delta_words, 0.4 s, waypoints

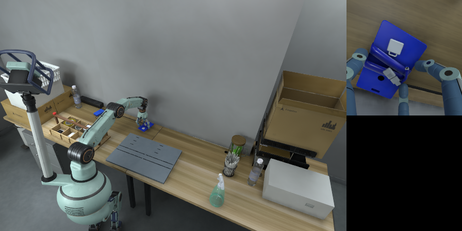R -227 1294 1586, -1 100 1, -79 -1 61, 75, tips 0 -76 148, 26 13 147, -27 14 146. Base. Camera 1329, 2 60 80, 100 -4 0

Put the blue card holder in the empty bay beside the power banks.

R left 82 up 119 near 53 tipaway 1 ccw 21 tipright 3 close 15t500511502i493493497m507493497 B500500500
